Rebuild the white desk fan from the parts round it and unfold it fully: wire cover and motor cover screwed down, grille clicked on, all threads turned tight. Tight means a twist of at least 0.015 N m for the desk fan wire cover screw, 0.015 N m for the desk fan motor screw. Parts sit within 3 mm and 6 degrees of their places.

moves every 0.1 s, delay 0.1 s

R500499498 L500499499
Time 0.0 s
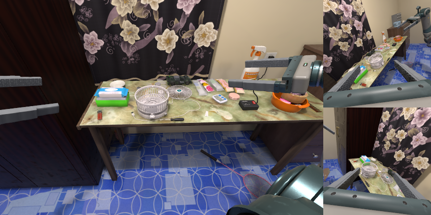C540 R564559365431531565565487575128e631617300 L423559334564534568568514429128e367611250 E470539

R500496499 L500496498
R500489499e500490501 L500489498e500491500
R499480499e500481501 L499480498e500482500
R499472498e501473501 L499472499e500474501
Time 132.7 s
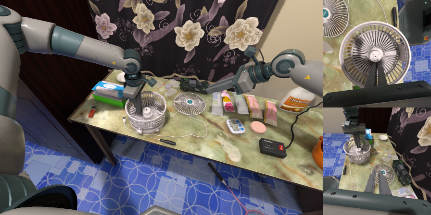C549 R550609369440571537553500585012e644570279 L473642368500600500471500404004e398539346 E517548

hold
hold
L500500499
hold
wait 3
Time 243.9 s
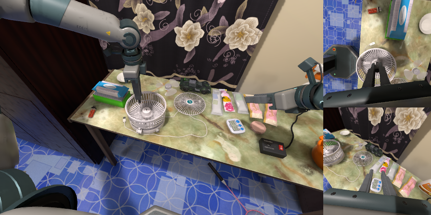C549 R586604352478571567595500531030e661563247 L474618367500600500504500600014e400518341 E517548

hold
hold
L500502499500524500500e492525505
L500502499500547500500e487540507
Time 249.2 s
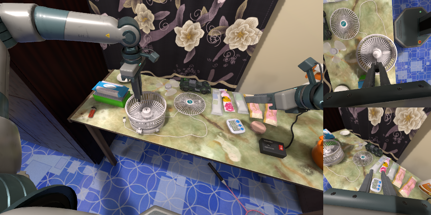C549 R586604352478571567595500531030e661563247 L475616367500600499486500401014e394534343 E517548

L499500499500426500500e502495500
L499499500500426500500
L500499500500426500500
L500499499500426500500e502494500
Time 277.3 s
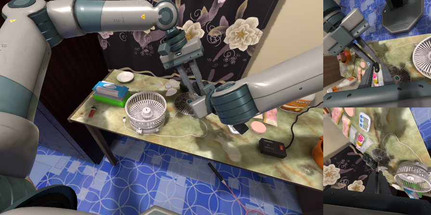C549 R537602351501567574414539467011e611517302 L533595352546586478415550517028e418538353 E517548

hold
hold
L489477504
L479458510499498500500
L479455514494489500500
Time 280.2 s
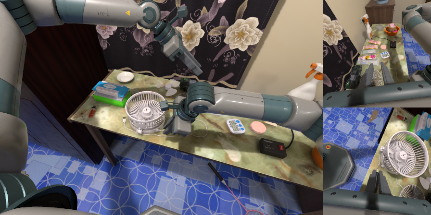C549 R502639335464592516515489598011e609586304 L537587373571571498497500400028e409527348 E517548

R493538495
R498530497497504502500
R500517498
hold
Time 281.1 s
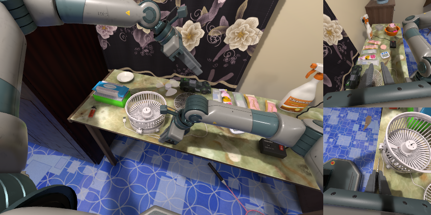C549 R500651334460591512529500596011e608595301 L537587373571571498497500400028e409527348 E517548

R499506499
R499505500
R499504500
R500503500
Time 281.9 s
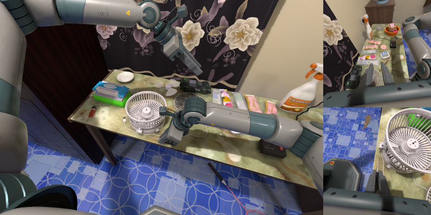C549 R499653334460591512530500595011e607597301 L537587373571571498497500400028e409527348 E517548

hold
R500499499501500500500
hold
hold
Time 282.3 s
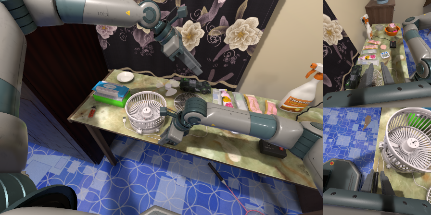C549 R499654334460591512530500595024e607597300 L537587373571571498497500400028e409527348 E517548

hold
R500476499 L493515515500500501526
R502453500500501501500 L484530532500500503500e502523506
R509435502503504506500 L477543545500500504500
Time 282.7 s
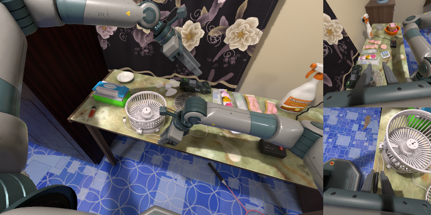C549 R499651334460591513530500595024e607597301 L536589376570571498497500400053e409528348 E517548

R518432504505509511500 L475546550500501505500
R526432505507512516500 L475546550501501505500
R530432506508514518500e548488470 L476546550501501505500
R532432507509514519500e548489466 L475546550501500505500
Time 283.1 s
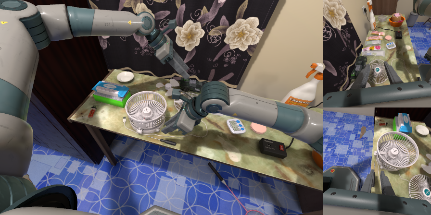C549 R505629336451584522539499592024e616589299 L528604392566575497495500400054e410538351 E517548

R530436506508514518500 L474547550501500505500
R522454504506510513500 L474546551501500505500
L474546551501500505500
L475546550501500506500
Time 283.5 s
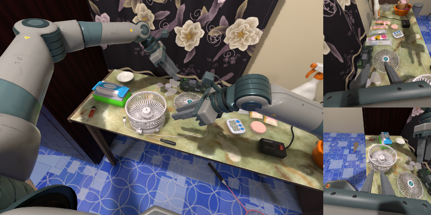C549 R514609338441572537552500585024e631585288 L518622411562579496494499400054e417552354 E517548

L476547547501500505500
L483547534501500504500
R500499499 L489544520
L495531508
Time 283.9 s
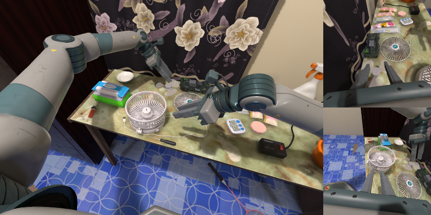C549 R514609338440571537553500585024e631585287 L511638424558581496494499400054e428563356 E517548

hold
hold
L500500499
hold
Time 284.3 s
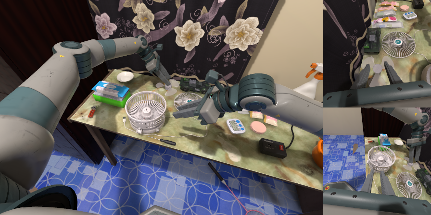C549 R514609338440571537553500585024e631585288 L511642425558582497494500400054e429566356 E517548

hold
R500499499
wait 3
L503506501500488501500e496496500
L506513502500479501500
L506516502500480500500
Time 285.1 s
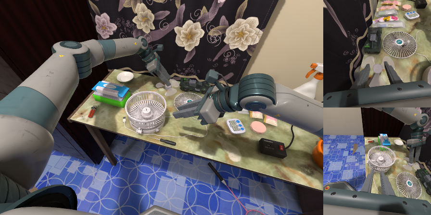C549 R514609338440571537553500585024e631585288 L512644425557582502504500400054e427565355 E517548

L503513500
L501510499500495500500
L500508499
L500505499
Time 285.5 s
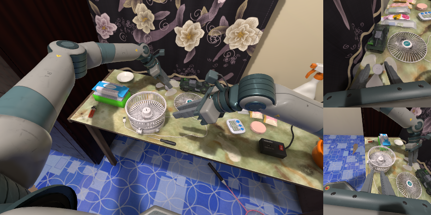C549 R514609338440571537553500585024e631586288 L512649426556582508515500401054e426565355 E517548

L500503499
hold
hold
hold
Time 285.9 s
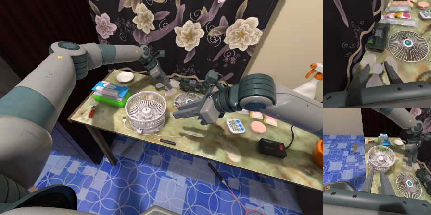C549 R514609338440571537553500585024e631586288 L512650426556582508515500401054e426566355 E517548

L500499498500500500492
hold
hold
L500498499501500500492
hold
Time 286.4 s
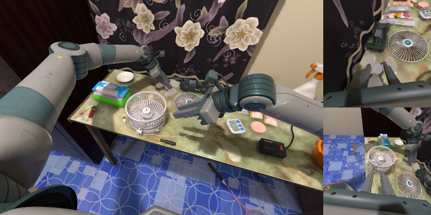C549 R514609338440571537553500585024e631586288 L512650426556582508515500401040e426566355 E517548

L500498499500500500492
hold
L500499499500500500492
hold
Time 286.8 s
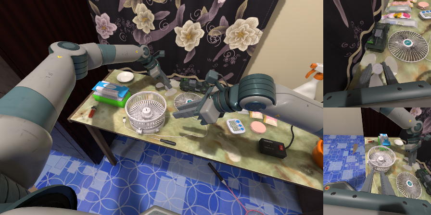C549 R514609338440571537553500585024e631586288 L512650426556582508515500401039e426566355 E517548

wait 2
L500475498
L499451496500502500500
L495431491500505500500
L491427484500509500500
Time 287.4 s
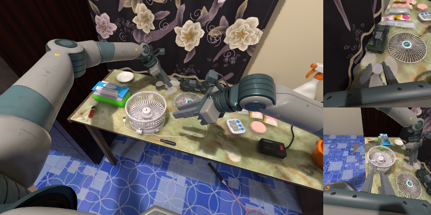C549 R514609338440571537553500585024e631585287 L512644426556582508515500401039e424562355 E517548

L488427479500513500500e482464496
L486428477500515500500e484464495
L485429474499517500500
L484431471499518500500
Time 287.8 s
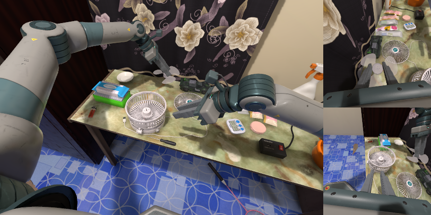C549 R514609338440571537553500585024e631586288 L509621420557582502503501400039e417549354 E517548

L478438462499524500500
L471446453500530500500
L465458445500536500500
L461470440499539500500e484491493
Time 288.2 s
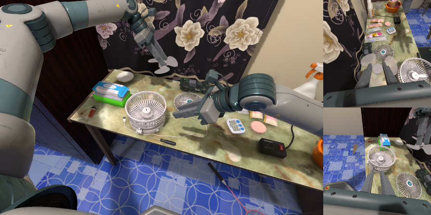C549 R514609338440571537553500585024e631585288 L502600409556582488478501402039e411540351 E517548

L461492441499538500500
L463515445499536501500
L467538453499531501500
L473553461499527501500
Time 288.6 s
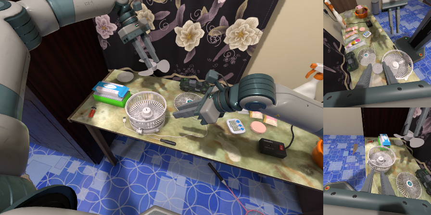C549 R514609338440571537553500585024e631586288 L490594391546582467440501420039e403539348 E517548

L478561468499521500500e495530501
L483559474499517500500e497527500
L489542483
hold
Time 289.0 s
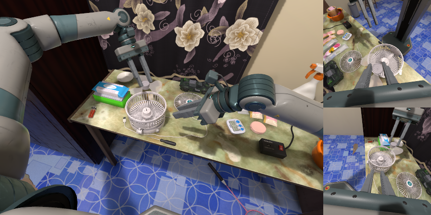C549 R514609338440571537553500585024e631586287 L481616379534582454420500440039e400550348 E517548

hold
hold
L500499499
hold
hold
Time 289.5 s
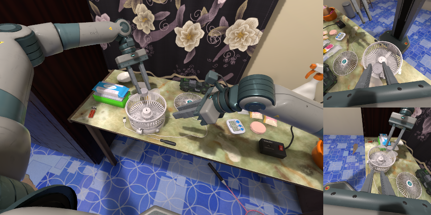C549 R514609338440571537553500585024e631586288 L480619378533582453419500442039e400551348 E517548

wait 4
L503501484500501500500
L507503469
L509504457
L509505456500501500500
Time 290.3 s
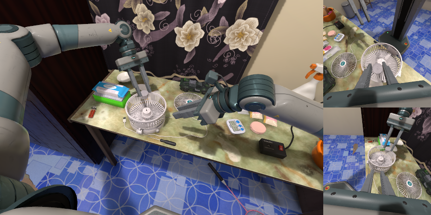C549 R514609338440571537553500585024e631586287 L481620372533582453418500442039e398551347 E517548

L506510468
L504516482
L502517493500500500500
L501515497
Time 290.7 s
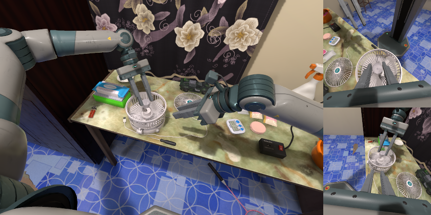C549 R514609338440571537553500585024e631586288 L484625363532582453418500443039e394553345 E517548

L500510499
L500506499e503501502
L500503499
hold
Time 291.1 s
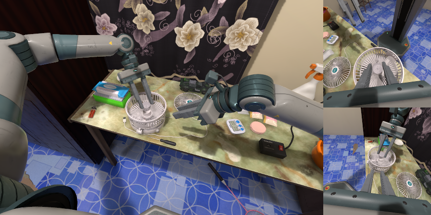C549 R514609338440571537553500585024e631586288 L484628363532582453418500443039e394554345 E517548

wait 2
L500501499
L501502499
L501503499
L501503499
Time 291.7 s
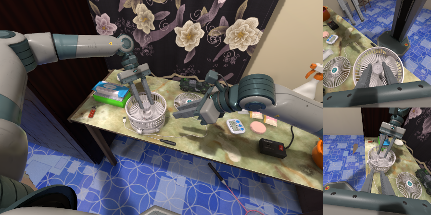C549 R514609338440571537553500585024e631586288 L484628363532582453418500443039e395554345 E517548

L500503499
L500503499
L500503499
hold
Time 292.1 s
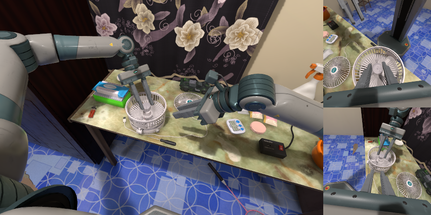C549 R514609338440571537553500585024e631586288 L484629363533582453418500443039e395554345 E517548

hold
L500499499
L499496499
L499494499
hold
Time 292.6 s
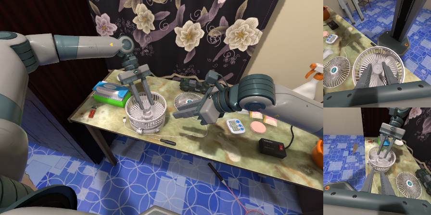C549 R514609338440571537553500585024e631586288 L483629363532582453418500443039e394554345 E517548

L500497498
L501500498
L501502499
L501503499
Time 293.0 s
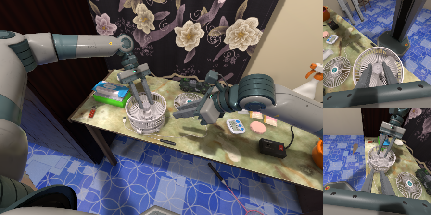C549 R514609338440571537553500585024e631586288 L483628363532582453418500443039e394554345 E517548

L500503499
L500503498
L500502499
hold
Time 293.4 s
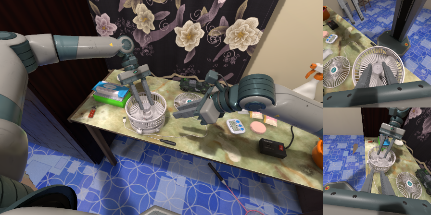C549 R514609338440571537553500585024e631586288 L483629363532582453418500443039e394555345 E517548

hold
hold
L500502499
L500506499
L500508499
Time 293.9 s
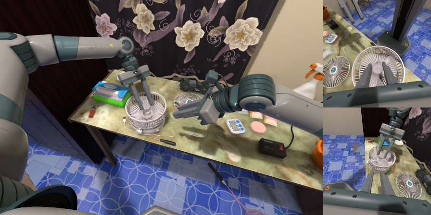C549 R514609338440571537553500585024e631586288 L483630363532582453418500443039e394555345 E517548

L500509499
L500512499
L500515499
L500518499
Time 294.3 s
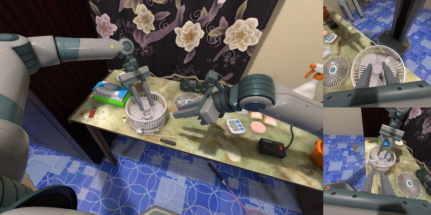C549 R514609339440571537553500585024e631586288 L483631364533582453418500443039e395556346 E517548

L500520499
hold
L500518499
hold
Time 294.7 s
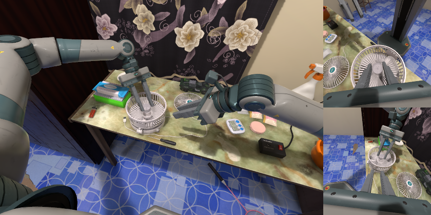C549 R514609339440571537553500585024e631586289 L484632364533582453418500443039e395557347 E517548

hold
L500512498
L500507498
L500504498
L500501498
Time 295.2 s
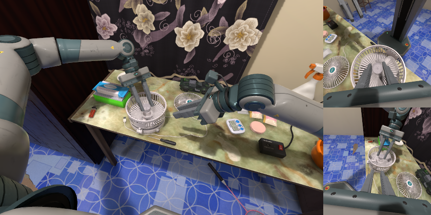C549 R514609339440571537553500585024e631586288 L484632364533582453418500443039e395557346 E517548

Le501495501
hold
hold
hold
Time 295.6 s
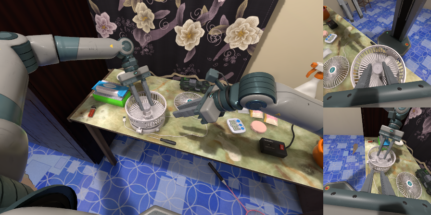C549 R514608338440571537553500585024e631585288 L483630363533582453418500443039e395554345 E517548

hold
hold
L500501499501500501515
hold
hold
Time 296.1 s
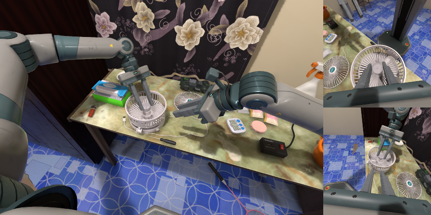C549 R514607338440571537553500585024e631585288 L483630363533582453418500443053e395554345 E517548

hold
hold
hold
R516510513498498495520 L502476500500499501492
R531520528495496490500 L505452504501498502500
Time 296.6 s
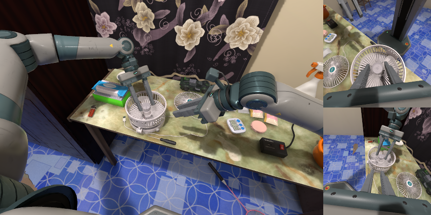C549 R514608338440571537553500585024e631585288 L483630363533582454418500443054e395554345 E517548

R544528540493494485500 L514435514503492505500
R549530542492493484500 L524437525506487508500e521459507
R550530543493493483500 L535455539509480512500
R550531543493493483500 L542477548511475515500
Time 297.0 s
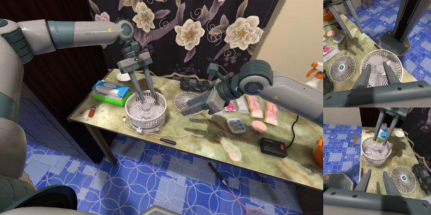C549 R526615349449581529548499588044e632580289 L487614367532585458422498437046e397545346 E517548

R550530544493493483500 L545502553512472517497
R550530544492493482500 L545521554513472517500
R550529544493493482500 L540540549512475515500e565497517
R550530543493493482500 L534553542511478513500
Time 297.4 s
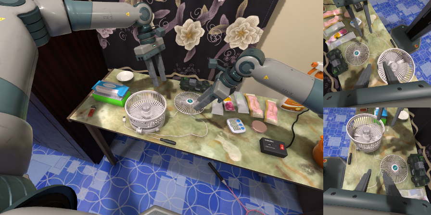C549 R544627366465592516538499592044e626574296 L502612386523595480448495415043e419535353 E517548

R550529543493493482500 L527563535510482511500
R548530542493494483500 L523567529509485509500
R538533533495495486500 L517566521507489506500
R525535521497497490500 L510560513504493504500
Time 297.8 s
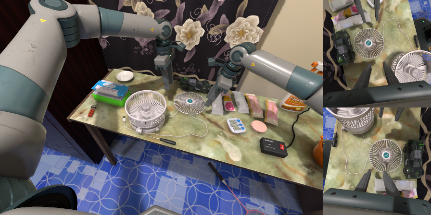C549 R560637380482598505531501595044e615571305 L511632397514599493467498406043e436542356 E517548

R513528510 L504541506
hold
hold
L500501498501500500500
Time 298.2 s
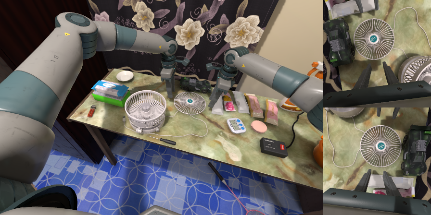C549 R564645384488599502529501596044e611573306 L513645400511599495471499404043e439548357 E517548

hold
hold
hold
hold
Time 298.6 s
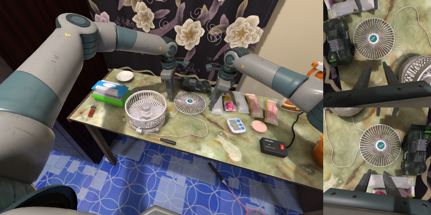C549 R564646384489599503529500596044e611574306 L513645400511599496471500404043e439548357 E517548

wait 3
R498504499 L501505499
R496509499 L502511498
R496514499 L503516498
R497515499 L502516498
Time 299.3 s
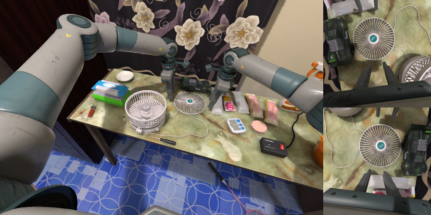C549 R564647384489599503529500596044e611574306 L514647400511599496471500404043e440549357 E517548

R498514499 L501514499
R499511499 L500511499
R499507499 L500507499
R499504499 L500504498
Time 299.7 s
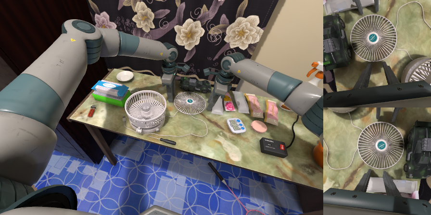C549 R563652384489599503529501596044e610577306 L514652400511599496471500404043e441552357 E517548

R498501500 L502502498
R497500500 L503500498
R496499500 L505499498
R495499500 L505499497
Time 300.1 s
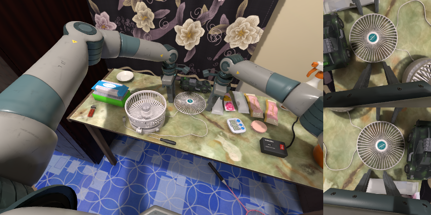C549 R563653385489599503529500596044e609578307 L515653399511599496471500404043e442553357 E517548

R495499501 L506499497
R494499501 L506499497
R495497501 L505497497
R494496501501500501500 L505496497500500499500
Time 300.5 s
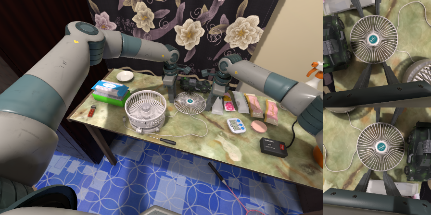C549 R562653385489599503529501596044e608577307 L516653399511599496471500404043e443553357 E517548

R495492501 L505492497
R495489500 L505489496e504495500
R495489500 L505490496
hold
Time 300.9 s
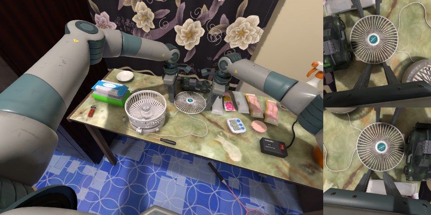C549 R561652385489599503529500596044e608576307 L516652399511599497472500404043e443551357 E517548

hold
hold
hold
hold
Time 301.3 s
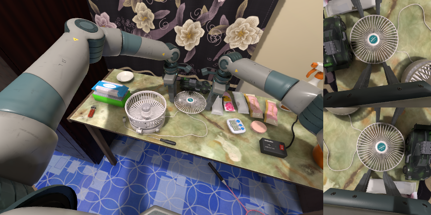C549 R561651385490599503529500596044e608576307 L516651399511599497472500404043e443551357 E517548

hold
R494484500 L505484496
R494471500 L505471497
R495459501 L505459497
R494456500 L505456496
R494455500 L504454496
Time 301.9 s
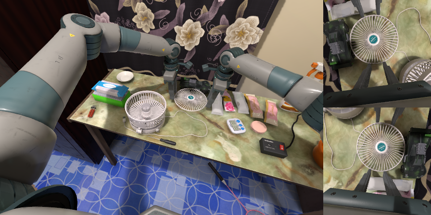C549 R561645385490599503529500596044e609573308 L516645399510599497471500404043e442547357 E517548

R493456499 L503455495
R488457497 L499457493
R481460494 L492460490
R472467490 L483468486e478480495
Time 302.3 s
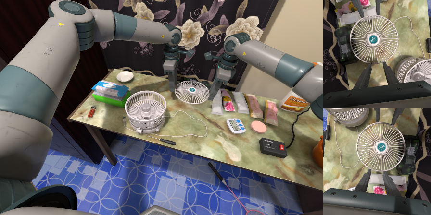C549 R561631385490599503529500596044e610566308 L515631399510599497472500404043e439540356 E517548

R465476487 L476476483
R460485484 L470485480
R457492482 L468492478
R456496482 L466495478
